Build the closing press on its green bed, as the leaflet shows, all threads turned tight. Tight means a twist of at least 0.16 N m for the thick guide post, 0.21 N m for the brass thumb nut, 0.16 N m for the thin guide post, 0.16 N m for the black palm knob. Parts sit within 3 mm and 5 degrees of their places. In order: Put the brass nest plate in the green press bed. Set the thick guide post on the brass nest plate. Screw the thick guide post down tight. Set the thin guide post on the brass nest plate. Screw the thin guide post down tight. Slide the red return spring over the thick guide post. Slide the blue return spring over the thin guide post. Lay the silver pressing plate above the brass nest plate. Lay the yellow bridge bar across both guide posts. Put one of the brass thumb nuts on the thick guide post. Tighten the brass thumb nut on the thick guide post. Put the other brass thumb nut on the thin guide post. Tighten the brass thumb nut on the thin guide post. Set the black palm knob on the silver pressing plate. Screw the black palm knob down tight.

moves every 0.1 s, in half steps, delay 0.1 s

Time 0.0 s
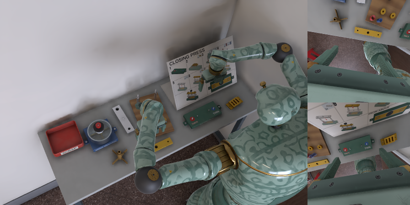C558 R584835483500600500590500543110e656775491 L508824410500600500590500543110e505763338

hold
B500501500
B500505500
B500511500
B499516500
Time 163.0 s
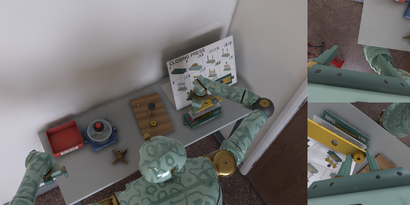C558 R567857464501600500481500402040e628792427 L405834359500600500591500542110e413751292

R500498500
hold
hold
R501500498500500500460
hold
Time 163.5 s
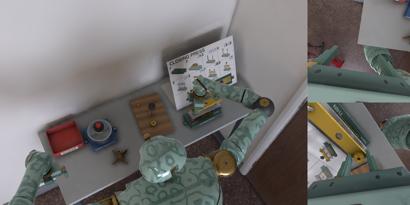C558 R566857464501600500500500400040e628791426 L405834359500600500591500542110e413750292

hold
hold
R500498500500526500500
R500498500500572500500
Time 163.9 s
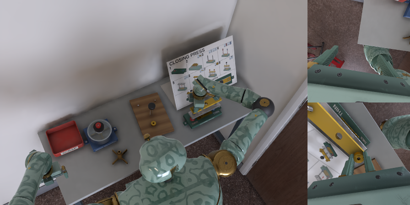C558 R567857464501600500498500400025e628791427 L405834359500600500591500542110e413750292

R501500498500602500500
R500500500500610500500
R500500500500612500500e503502499
R500500500500614500500
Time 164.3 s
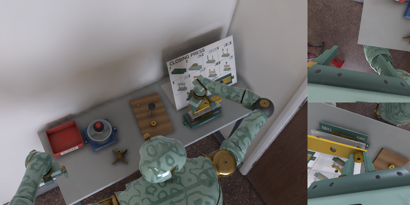C558 R566857464501600500438501422025e628793427 L405834359500600501591500542110e413750292

R500500500500614500500
R503500499500612500500
R502498501500612500500
R500500500500612500500
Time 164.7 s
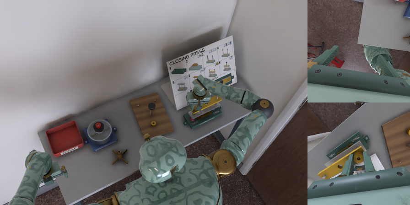C558 R566857464501600500400501497025e628794427 L405834359500600501591500542110e413750292

R500500500500604500500e500500500
R502500501500592500500
R503500499501574498500
R503498499501554498500
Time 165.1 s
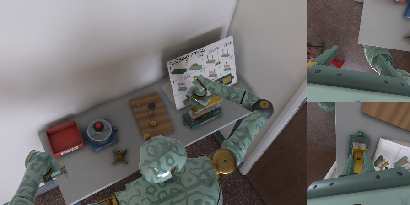C558 R566857464501600500427501568025e628795427 L405834359500600501591500542110e413750293

R503498499500540500500
R503498499500530500500
R503498499500520500500
R503498499500510500500
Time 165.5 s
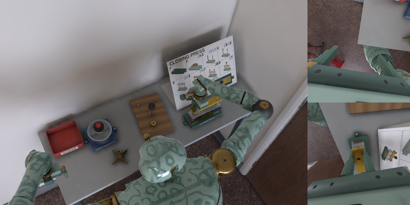C558 R566857464500600500455500589025e628796427 L405834359500600500591500542110e413750293

hold
hold
R503498499500502500523
hold
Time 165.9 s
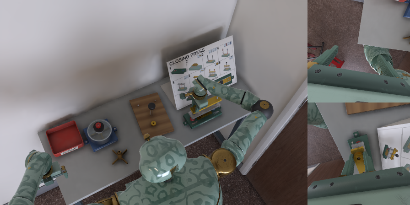C558 R566857464500600500457500590025e629796427 L405834359500600500591500542110e413750293

hold
R500500500
R498486499
R494460499
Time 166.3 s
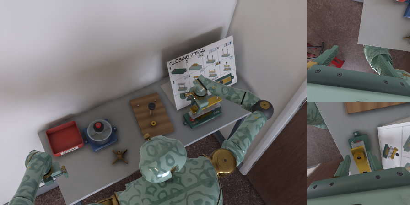C558 R567857464500600500458500591048e629796426 L405834359500600500591500542110e413750293

R473452495500494500500
R438464490500488500500
R413494485500470500500
R405528486500442500500
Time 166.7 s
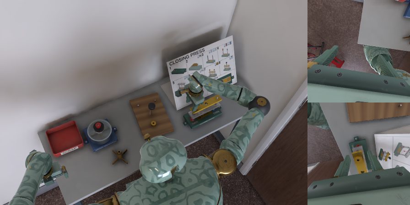C558 R557849462500600500451500587048e624793430 L405834359500600501591500542110e413750293

R408552485500422500500e427502543
R411564484500414500500
R413566485501414503500
R412568487501418503500
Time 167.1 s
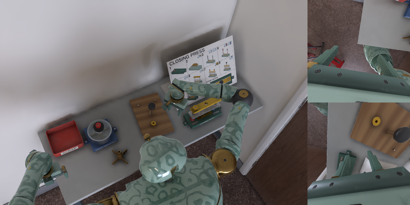C558 R537860459501600500411501546048e608793439 L405834359500600500591500542110e413750293

R414566486500438500500
R417562486500468500500
R431552489501488503500
R450538492501496503500
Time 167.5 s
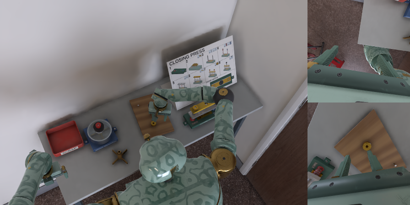C558 R517876455501600499400501509048e586801445 L405834359500600500591500542110e413750293

R471522496
R489508499
hold
hold
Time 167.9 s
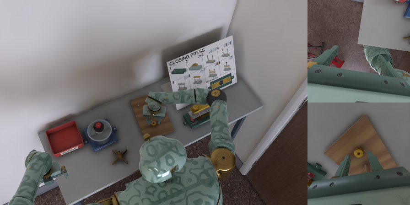C558 R513879455500600500400500509048e582803445 L405834359500600501591500542110e413750293

hold
R500518500500500500494
R500534500
R500530500
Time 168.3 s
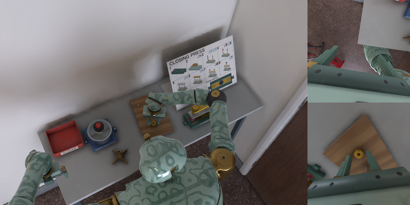C558 R513882455500600499400500509042e582806445 L405834359500600501591500542110e413750293

R500518500
R501508498
R501502498
hold
